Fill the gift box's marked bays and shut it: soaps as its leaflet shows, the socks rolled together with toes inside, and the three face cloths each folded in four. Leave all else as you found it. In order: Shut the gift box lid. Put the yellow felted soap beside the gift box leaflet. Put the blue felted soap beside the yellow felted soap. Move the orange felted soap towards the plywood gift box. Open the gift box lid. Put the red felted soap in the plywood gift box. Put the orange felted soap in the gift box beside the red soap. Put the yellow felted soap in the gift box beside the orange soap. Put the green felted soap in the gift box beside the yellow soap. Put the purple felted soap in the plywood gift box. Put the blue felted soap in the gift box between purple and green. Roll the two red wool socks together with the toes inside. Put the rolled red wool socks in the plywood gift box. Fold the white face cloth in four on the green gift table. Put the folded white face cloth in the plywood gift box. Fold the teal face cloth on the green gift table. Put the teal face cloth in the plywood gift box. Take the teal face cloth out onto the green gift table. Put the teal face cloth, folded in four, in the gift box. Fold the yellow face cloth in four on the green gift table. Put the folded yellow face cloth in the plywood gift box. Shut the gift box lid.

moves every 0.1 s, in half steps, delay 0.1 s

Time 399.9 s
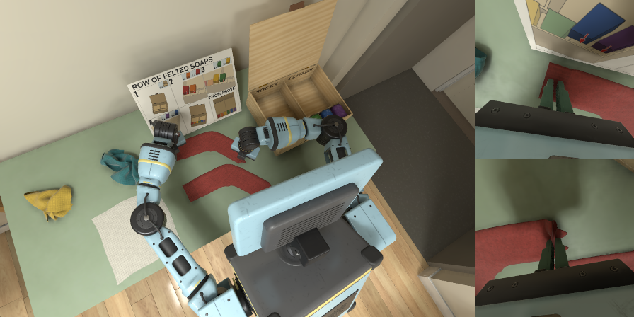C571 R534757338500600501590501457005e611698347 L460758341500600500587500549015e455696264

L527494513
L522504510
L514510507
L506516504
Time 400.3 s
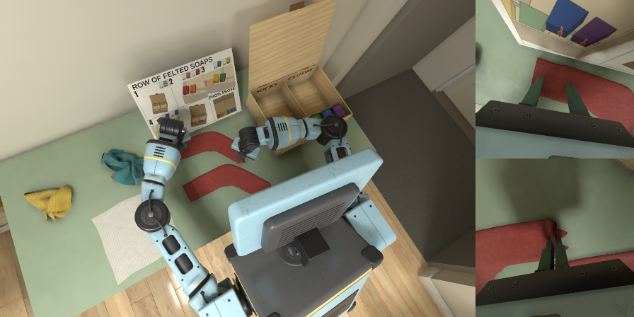C571 R534757338500600501590501457005e611698347 L464756343500600500587500549046e458695266

L503520501
hold
L500504500
hold
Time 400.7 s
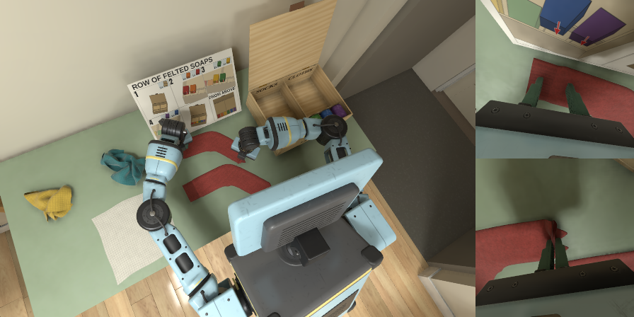C571 R534757338500600501590501457005e611698347 L465759344500600500587500549046e458697267

hold
L500502500
L500504500
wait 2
L500504500500500500497
hold
L500502500500500500497
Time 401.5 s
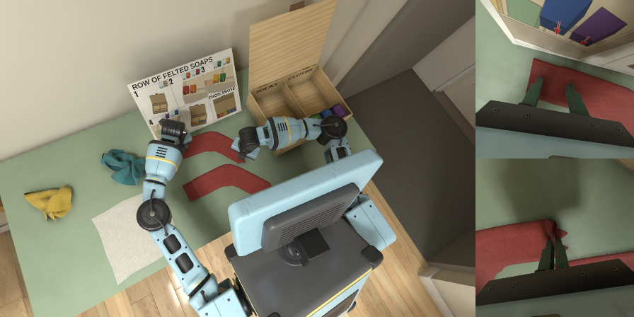C571 R534757338500600501590501457005e611698347 L465760344500600501587500549043e458697267

hold
L498504501500500500497
hold
L500502500498500501497
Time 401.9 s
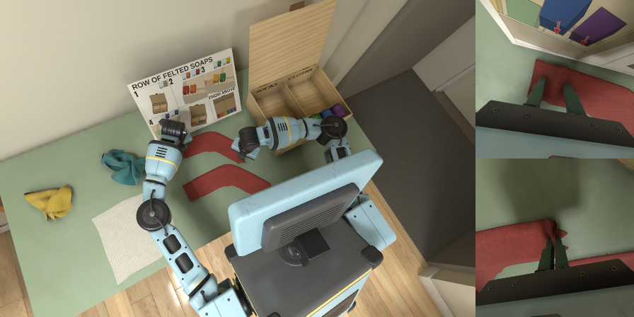C571 R534757338500600501590501457005e611698347 L465760344500600501587500549037e458697267

hold
R501502502 L500504500500500500497
hold
L500504500500500500497
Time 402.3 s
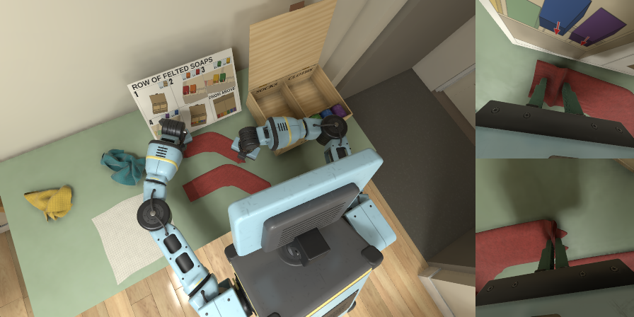C571 R534757338500600500590501457005e611698347 L465760344500600500587500549031e458697267

hold
L500504500500500500497
hold
L498504501500500500497
